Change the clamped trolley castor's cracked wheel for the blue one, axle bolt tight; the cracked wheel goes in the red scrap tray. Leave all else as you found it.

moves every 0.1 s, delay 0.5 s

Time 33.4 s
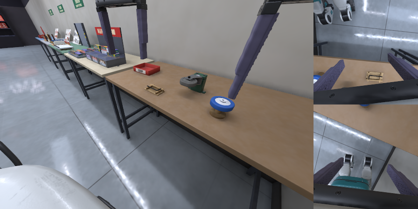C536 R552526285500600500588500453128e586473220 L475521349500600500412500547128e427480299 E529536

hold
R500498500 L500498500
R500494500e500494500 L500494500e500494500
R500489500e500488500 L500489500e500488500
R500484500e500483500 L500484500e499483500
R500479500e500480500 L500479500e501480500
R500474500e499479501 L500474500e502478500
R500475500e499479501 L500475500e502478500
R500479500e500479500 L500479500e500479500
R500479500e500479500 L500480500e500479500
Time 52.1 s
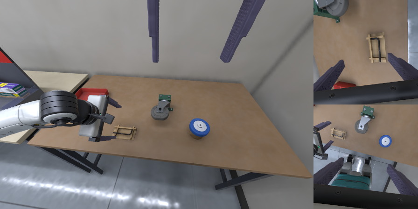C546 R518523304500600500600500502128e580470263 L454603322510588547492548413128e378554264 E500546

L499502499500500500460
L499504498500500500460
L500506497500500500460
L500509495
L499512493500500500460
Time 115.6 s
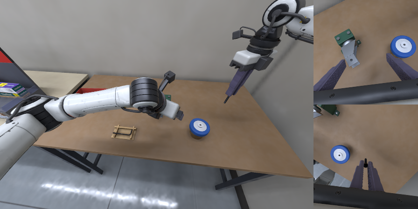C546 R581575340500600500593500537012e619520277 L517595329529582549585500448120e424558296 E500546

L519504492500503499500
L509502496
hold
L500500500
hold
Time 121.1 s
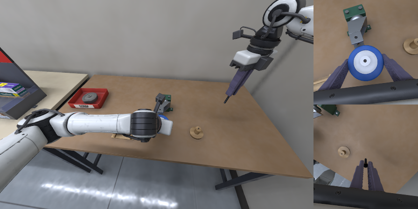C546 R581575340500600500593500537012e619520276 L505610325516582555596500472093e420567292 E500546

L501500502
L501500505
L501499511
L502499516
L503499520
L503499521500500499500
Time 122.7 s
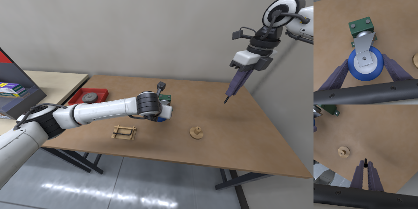C546 R581575340500600500593500537012e619520276 L506611341515583554596500473093e421564293 E500546

hold
hold
hold
hold
hold
L499498499
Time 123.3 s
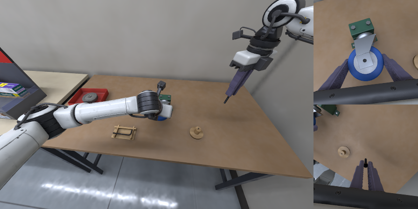C546 R581575340500600500593500537012e619520276 L506611342516582554596500473093e422564293 E500546

L499494497
L498488492
L496482488
L492478485500502502500
R499500500 L488477483500505504460
R493500500500499500500 L481483483501510507460
R483501500500497500500 L475491485501515510460
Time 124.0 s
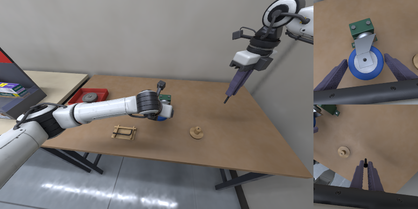C546 R581575340500600500593500537012e619520276 L506609341516582554596500473108e421564294 E500546

R469502501500495500500 L471499488501519513500
R457502501500493500500 L469503489501520515460
R449502501500491500500 L468504490502521515460
R446502501500491500500 L467504490502521515460
R446503500500491500500 L467507489501521515460
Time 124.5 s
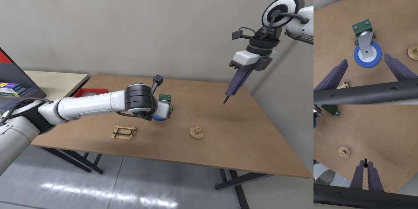C546 R579575340500600500593500537012e619520277 L500599333515583554593506465108e416558294 E500546

R446503500500491500500e467495520 L468509490501521515460e471487482
R446503501500491501500e464494519 L468513490502522515477
R446502501500491501500 L468516490502522515500
R446502501501491500500 L468517490502521515500
R446503501501491500500 L468517490502521514500
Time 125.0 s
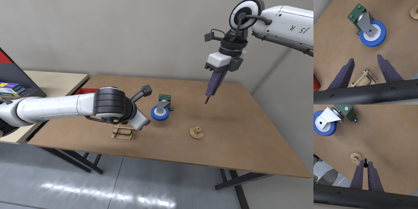C546 R556576340500600500587500550012e608519287 L483600326513585551568530433058e400552287 E500546

R450505501500492501500 L470517490501520514500
R456507501500493501500 L473515492501518513500
R470511501501495500500 L481510495501513509500
R483514500501497500500 L488506496501507505500
R493513500 L495503498500503503500
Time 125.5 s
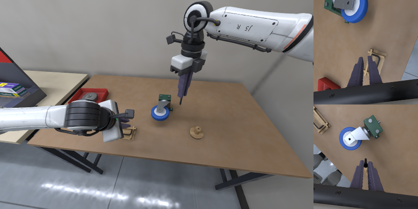C546 R526578340501600499577500564012e587517297 L465607320509586550525547415013e385547275 E500546

R499509500
R500504500 L500500500500500500500
hold
hold
hold
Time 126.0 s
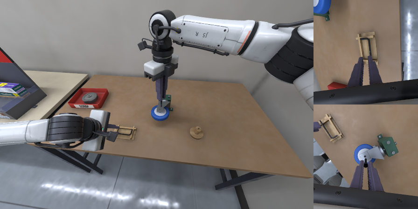C546 R506583340501600500569500573012e569519301 L453613316507586550491550414013e376546264 E500546

hold
R500502500
R500504500
R500506500
R500506500
R500505500
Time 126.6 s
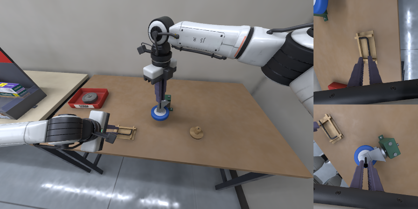C546 R505585340501600500569500573012e569521302 L452614316506587549490550414013e376546264 E500546

R500505500
R500505500
R500505500
R500505500
R500505500
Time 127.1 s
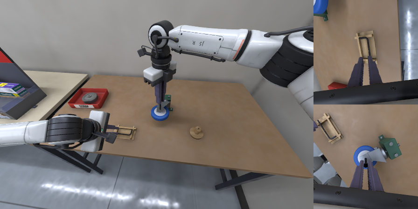C546 R505588340501600500569500573012e569522302 L452614316506587549490550414013e376546264 E500546

R500505500
R500505500
R500506500
R501506500
R500505500
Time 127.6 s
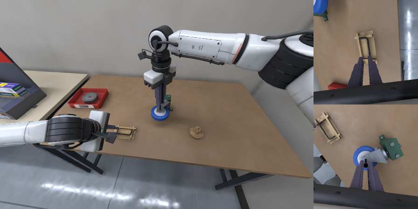C546 R505590340501600500569500573012e570523302 L452614316506587549490550414013e376546264 E500546

R500505500
R500505500
R500505500
R500505500
R500505500
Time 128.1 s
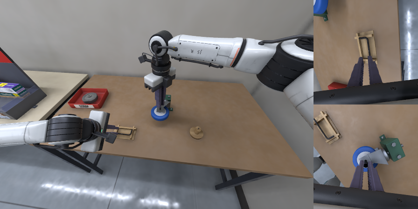C546 R505593340501600500569500573012e570525302 L452614316506587549490550414013e376546264 E500546

R500505500
R500505500
R500505500
R500505500
R500505500
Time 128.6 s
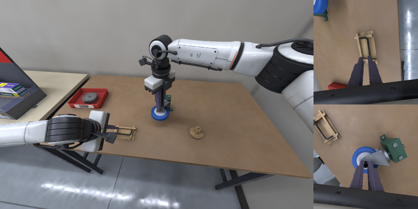C546 R505596340501600500569500573012e570526303 L452614316506587549490550414013e376546264 E500546

R500505500
hold
R500500500
hold
hold
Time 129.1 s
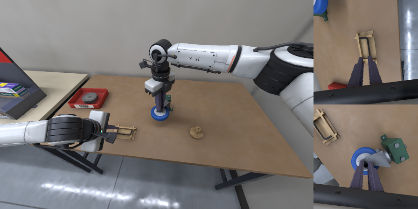C546 R505599340501600500569500573012e570528303 L452614316506587549490550414013e376546264 E500546

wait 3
R500500500500522500500
R500500500500546500500
R500500500500554500500
R500500500500554500500
R500500500500554500500
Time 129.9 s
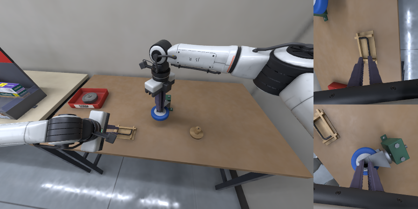C546 R505599340501600500569500573012e570528303 L452614316506587549490550414013e376546264 E500546

R500500500500554500500
R500500500500554500500
R500500500500554500500e501494499
R499500500501554500500
R499500500501554500500
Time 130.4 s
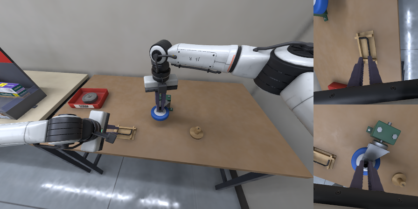C546 R505599340500600499600500506012e570527303 L452614316506587549490550414013e376546264 E500546

R499500500500554500500
R499500500500555501500
R499500500500555500500
R500500501500554500500e498492499
R500500501501554500500
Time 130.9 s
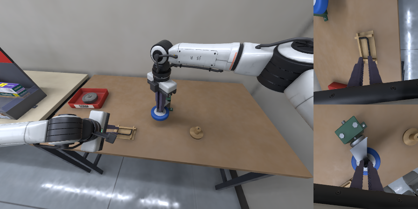C546 R505600340500600500556500417012e570525302 L452614316506587550490550414013e376546264 E500546

R500501501501554500500
R500500501500554500500
R500500501500555500500
R500500501501555500500
R500500501501554500500
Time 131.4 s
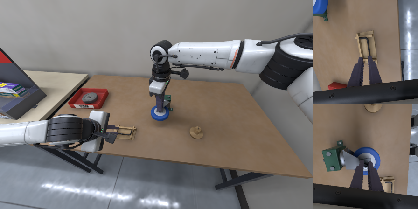C546 R505600340500600500456500410012e570522302 L452614316506587550490550414013e376546264 E500546

R500500501500554500500
R500500501500554499500e494491498
R500500501500554499500
R500500501501555500500
R500500501501555500500
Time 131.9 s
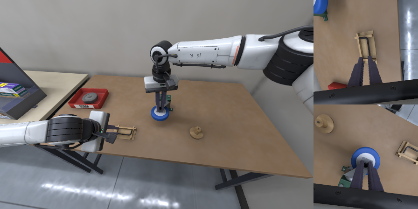C546 R505600340500600500400500492012e569520302 L452614316506587549490550414013e376546264 E500546

R500500501500554500500
R500500500500554500500
R500500500500551500500
R500500500500531500500
R500500500500510499500
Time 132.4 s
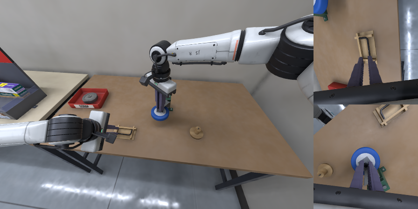C546 R505600340500600500443500582012e567515301 L452614316506587549490550414013e376546264 E500546

hold
R500500500500500500500
R500500500500500500510
R500500500500498501506
R501500500500491501500
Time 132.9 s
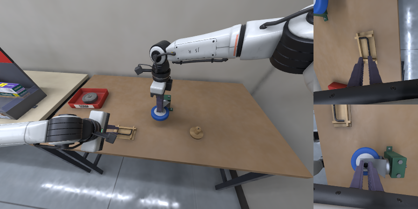C546 R505600340500600500528500596012e565512300 L452614316506587550490550414013e376546264 E500546

R501500500500473500500
R500501500500455500500
R500501500500447500500
R500500500500446500500e502505501
R500500500500446500500
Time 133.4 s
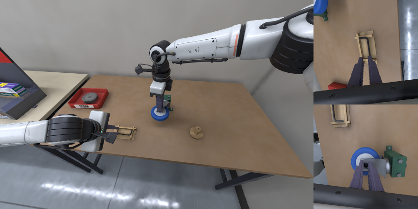C546 R505600340500600500526500596022e565512300 L452614316506587549490550414013e376546264 E500546

R500500500500446500500
R500500500499445500500
R500500500500445500500
R500500500500446500500
R500500500500446500500
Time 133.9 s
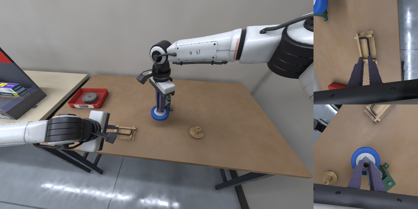C546 R505600340500600500442500582018e567515301 L452613316506587549490550414013e376546264 E500546

R500500500500446500500
R500500500500446500500
R500500500500446500500
R499500500500445500500e502502500
R500500500500445500500
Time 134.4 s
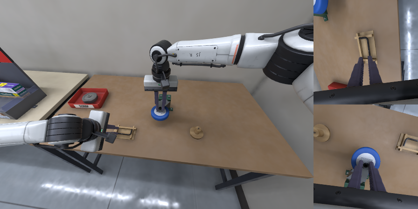C546 R505599340501600500400501491018e568519302 L452613316506587550490550414013e376546264 E500546

R500500500499446500500
R500501500499446500500
R500500500500446500500
R500500500500446500500
R500500500500446500500
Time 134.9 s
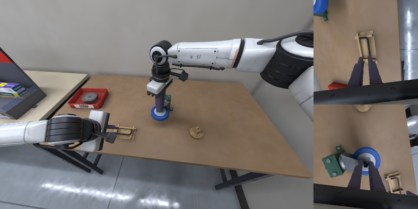C546 R505600340500600501458501409018e570522302 L452614316506587550490550414013e376546264 E500546

R500500500500446500500
R500500500500445500500
R500500500499445500500
R500500500500446500500e500500500
R500500500500446500500
